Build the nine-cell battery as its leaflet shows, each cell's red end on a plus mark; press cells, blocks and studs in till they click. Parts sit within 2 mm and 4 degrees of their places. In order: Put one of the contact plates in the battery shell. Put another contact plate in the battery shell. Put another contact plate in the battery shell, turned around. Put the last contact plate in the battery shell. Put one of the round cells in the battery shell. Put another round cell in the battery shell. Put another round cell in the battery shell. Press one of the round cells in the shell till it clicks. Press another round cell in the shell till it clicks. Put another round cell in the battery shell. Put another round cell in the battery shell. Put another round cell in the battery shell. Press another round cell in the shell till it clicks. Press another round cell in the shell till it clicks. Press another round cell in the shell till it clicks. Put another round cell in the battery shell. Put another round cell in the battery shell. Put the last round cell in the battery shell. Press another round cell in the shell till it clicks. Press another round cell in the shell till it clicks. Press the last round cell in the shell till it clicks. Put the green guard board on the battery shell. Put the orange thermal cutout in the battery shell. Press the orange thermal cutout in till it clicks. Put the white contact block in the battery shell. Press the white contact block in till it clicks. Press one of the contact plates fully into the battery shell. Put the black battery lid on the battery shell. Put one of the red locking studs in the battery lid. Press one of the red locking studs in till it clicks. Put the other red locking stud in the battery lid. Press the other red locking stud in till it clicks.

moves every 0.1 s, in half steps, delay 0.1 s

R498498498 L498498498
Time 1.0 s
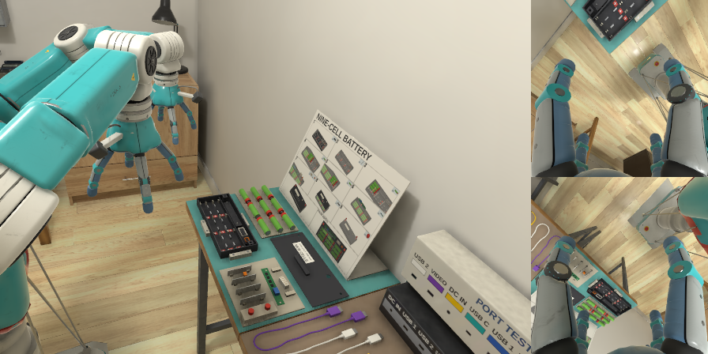C531 R456589383501600500452500588126t500427623i572500623m500572623r428500623e444553314 L446607478500600500548500412126t500573623i573500623m500427623r427500623e381568507

B500500497
B500500489
B500500476
L500496498 B500499463
L499496496 B500498454
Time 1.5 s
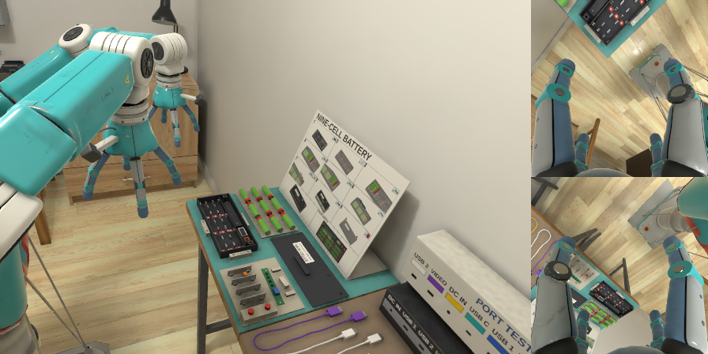C531 R454589377501600500457500590126t500427623i572500623m500572623r428500623e439553309 L450607472500600500542499409126t500573623i573500623m500427623r427500623e387568505

R500498498 B500497446
R502498498 L502498500 B500495438
B500493432
L500496498 B500491429
L500498498 B500489427
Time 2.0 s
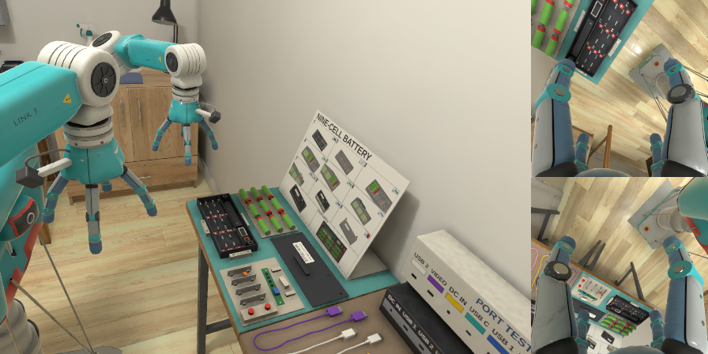C531 R447589356501600500480500598126t500427623i572500623m500572623r428500623e416553293 L466607449500600500520500402126t500573623i573500623m500427623r427500623e412568496

B500486424
R498498498 B501484425
B502481429
B503478435
B503476441
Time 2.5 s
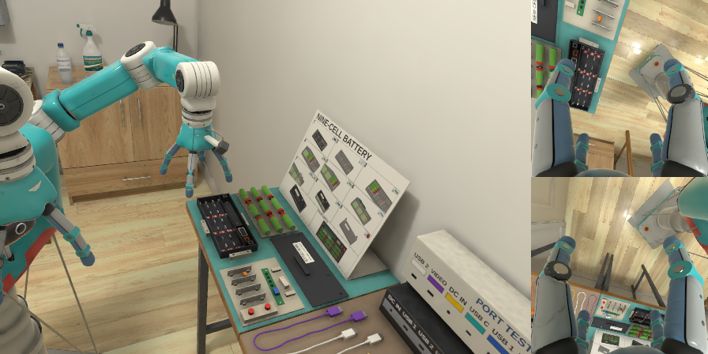C531 R432589334501600500508500600126t500427623i572500623m500572623r428500623e385553282 L476607418500600500492500400126t500573623i573500623m500427623r427500623e437568478

B504474449
B504472458
B503470472
R500498502 B503469482
B503469486
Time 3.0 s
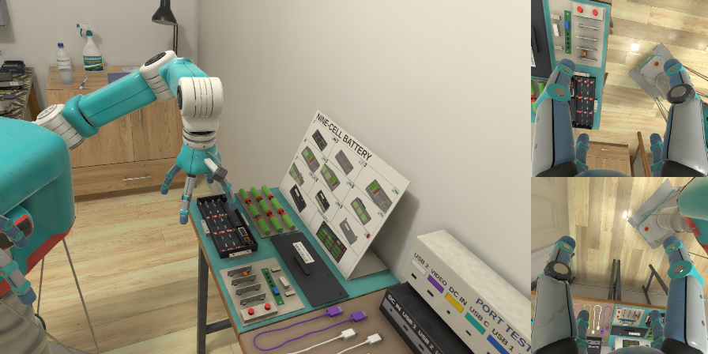C531 R423589324500600500523500597126t500427623i572500623m500572623r428500623e368553280 L479607401500600499477499403126t500573623i573500623m500427623r427500623e450568466

L496496499 B507467501
R502498502 B518467513
L502500502 B532468534
B544470550
L505500503 B552472561
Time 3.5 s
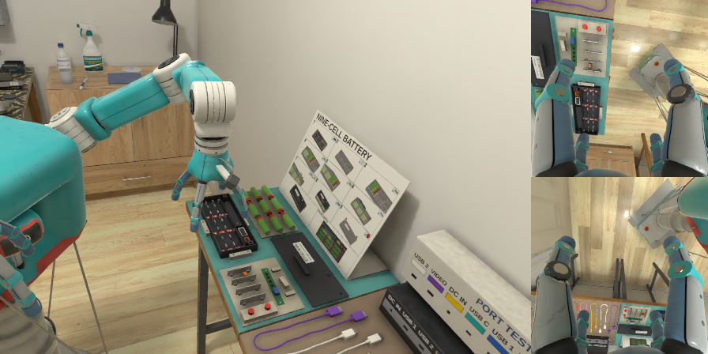C531 R435589321501600500522500597126t500427623i572500623m500572623r428500623e381553277 L491607398500600500477500403126t500573623i573500623m500427623r427500623e462568463

R502498502 B555474566
L498496502 B553476564
B545478558
B534479549
B519480538
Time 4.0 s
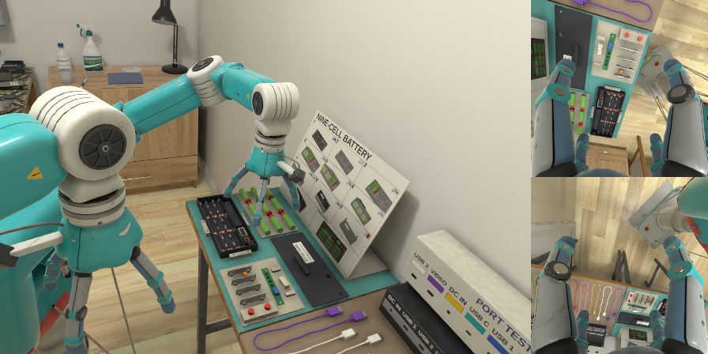C531 R468589325500600500511500599126t500427623i572500623m500572623r428500623e418553274 L514607408500600500489500401126t500573623i573500623m500427623r427500623e476568469

hold
hold
R498498498 L497500497
hold
R498498500 L500498500
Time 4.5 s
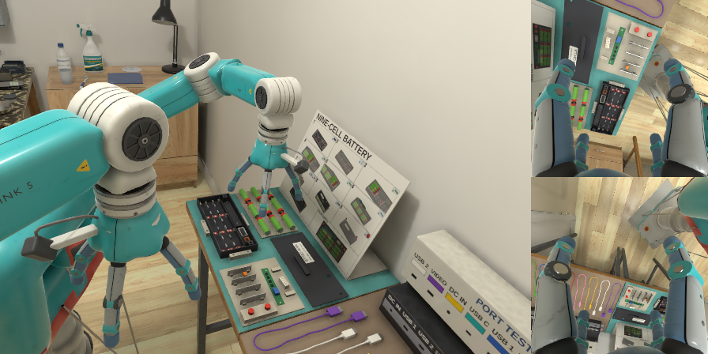C531 R472589328501600500505500600126t500427623i572500623m500572623r428500623e425553275 L513607413500600500494500400126t500573623i573500623m500427623r427500623e473568472

hold
R496496501
hold
hold
B500500500
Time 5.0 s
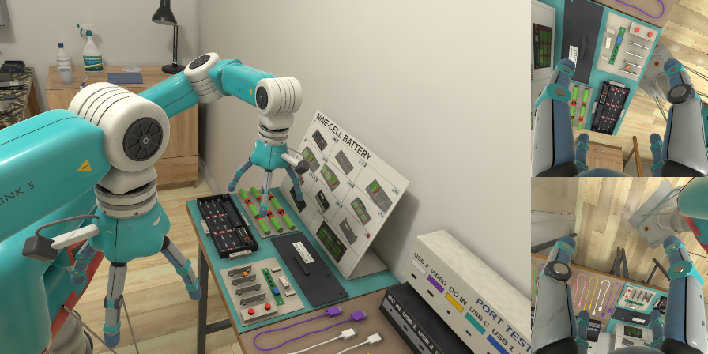C531 R472589328501600500505500600126t500427623i572500623m500572623r428500623e425553275 L513607414500600500494500400126t500573623i573500623m500427623r427500623e473568472

Li502500499r498500499
Li509500496r491500496
Li514500492r486500492
Li515500491r485500491
Li513500491r487500491
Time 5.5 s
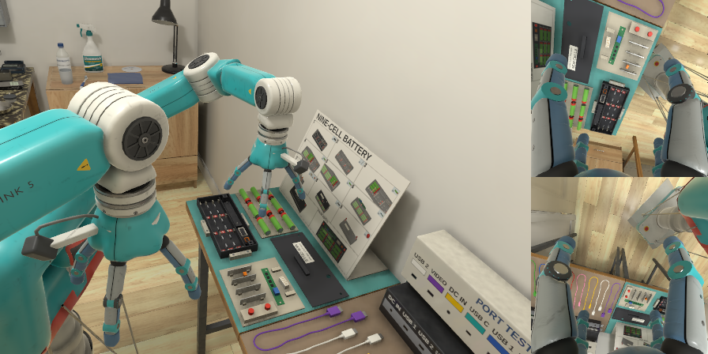C531 R472589328501600500505500600126t500427623i572500623m500572623r428500623e425553275 L513607414500600500495500400126t500573623i585500617m500427623r415500617e473568473

R496496499 L496496499i511500492r489500492
hold
hold
L495498479t500498500m500502500
L491502459500498500500t500490500i501500499m500510500r499500499
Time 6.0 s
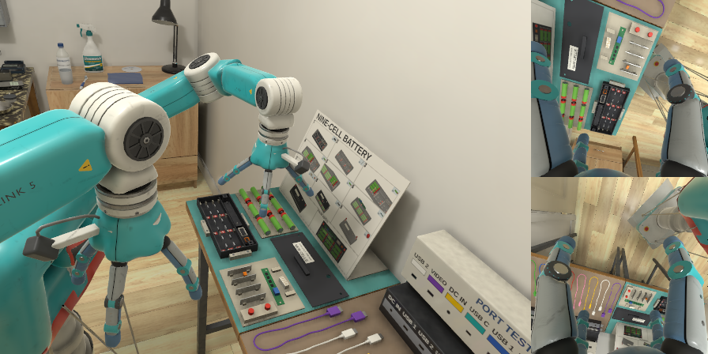C531 R472588328501600500505500600126t500427623i572500623m500572623r428500623e425553275 L513607412500600499495500400126t500572623i596500609m500428623r404500609e473568471

L490518455500494500500t500488500m500512500
L490538465500488500500t500489500m500511500
L493550479500484500500t500492500m500511500
L495554487500482500500t500494500m500511500
L495556489500482500500t500495500m500511500
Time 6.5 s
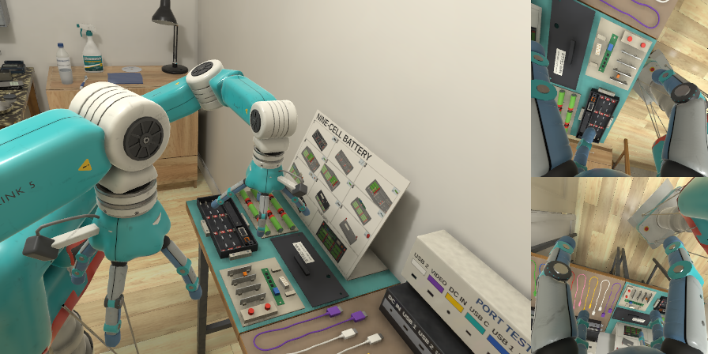C531 R472589328501600500505500600126t500427623i572500623m500572623r428500623e425553275 L511618404500600500506500400097t500556624i596500608m500446624r404500608e476572466

L496558491500480500500t500495500m500511500
L496556491500480498500t500494500m500511500
R498498500 L496556491500480498500t500492500m500512500
L494556493500478500500t500492500m500512500
L494556493500480500500t500492500m500512500e507514494
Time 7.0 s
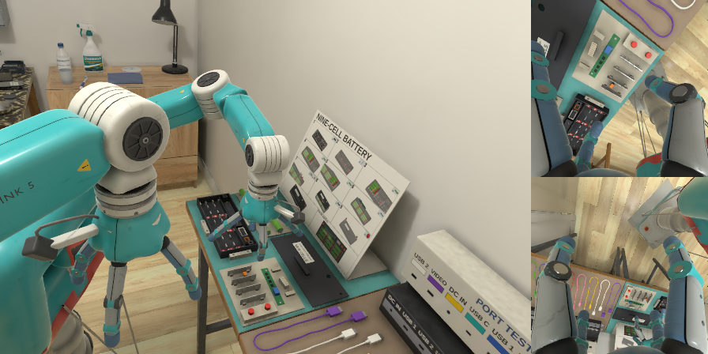C531 R472589328501600500505500600126t500427623i572500623m500572623r428500623e425553275 L511634401500600500525500403070t500546624i596500608m500463624r404500608e479577466

L496556491500482500500t500492500m500513500
L495554489500482500500t500488500m500513500
L496556491500484500500t500487499m500513499
L496556491500488500500t500487499m500514499
L496548493t500487500m500506500
